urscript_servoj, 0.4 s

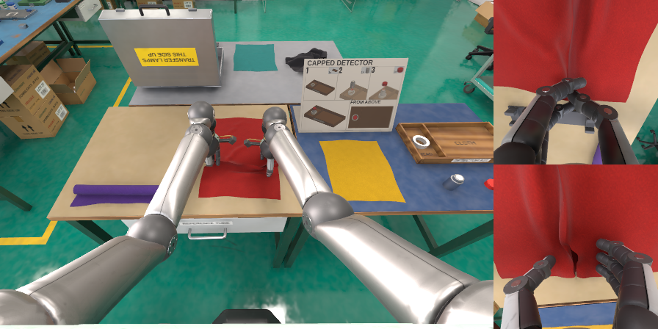R joints 44 -11 -10 43 12 -87 4, 684 -86 818, 1 1 -100, 100 -2 1, 64, tips 0 -41 145, 23 40 146, 0 40 147, -23 40 146. L joints 36 -6 -12 65 13 -98 0, 666 129 861, 6 0 -100, -100 2 -6, 0, tips 0 -3 141, 23 6 143, 0 -19 147, -23 -7 144. Torso joints 804. Base. Head 0 52. Camera 132 0 1523, 62 0 -79, 0 -100 0
servoj([0.7682, -0.1906, -0.1776, 0.7548, 0.2060, -1.5227, 0.0693]) # right
rq_move(126) # right
set_thumb([0.000, -0.041, 0.145]) # right
set_index([0.023, 0.040, 0.146]) # right
set_middle([0.000, 0.040, 0.147]) # right
set_ring([-0.023, 0.040, 0.146]) # right
servoj([0.6285, -0.1000, -0.2111, 1.1292, 0.2218, -1.7057, -0.0055]) # left
rq_move(255) # left
set_thumb([0.000, -0.003, 0.141]) # left
set_index([0.023, 0.006, 0.143]) # left
set_middle([0.000, -0.019, 0.147]) # left
set_ring([-0.023, -0.007, 0.144]) # left
set_torso([0.804])
set_base([0.000, 0.000, 0.0000])
set_head([-0.0024, 0.9007])

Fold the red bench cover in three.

servoj([0.7716, -0.1926, -0.1756, 0.7418, 0.2088, -1.5146, 0.0753]) # right
rq_move(168) # right
set_thumb([0.000, -0.036, 0.145]) # right
set_index([0.023, 0.032, 0.146]) # right
set_middle([0.000, 0.033, 0.147]) # right
set_ring([-0.023, 0.033, 0.146]) # right
servoj([0.6301, -0.1005, -0.2103, 1.1263, 0.2216, -1.7048, -0.0056]) # left
set_thumb([0.000, -0.007, 0.139]) # left
set_middle([0.000, -0.010, 0.144]) # left
set_ring([-0.023, -0.006, 0.144]) # left
set_base([0.000, 0.000, 0.0001])
